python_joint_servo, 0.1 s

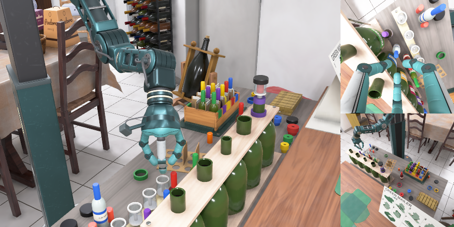R joints 85 44 57 -22 -68 -146, 89 -588 231, 0 0 -100, 46 89 0, 30, tips 0 -23 152, 20 12 152, -20 12 152. Torso joints 750. Base. Camera -242 -1294 751, 41 80 -44, 88 -47 -4
arm.servo_j([1.489, 0.776, 0.991, -0.384, -1.178, -2.540])
arm.gripper.move(0.030)
arm.move_thumb(0.000, -0.023, 0.152)
arm.move_index(0.020, 0.012, 0.152)
arm.move_middle(-0.020, 0.012, 0.152)
torso.move(0.750)
base.move(0.000, 0.000, 0.000)

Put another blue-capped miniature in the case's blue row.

arm.servo_j([1.489, 0.779, 0.993, -0.383, -1.183, -2.542])
arm.gripper.move(0.029)
arm.move_middle(-0.020, 0.011, 0.152)
torso.move(0.730)
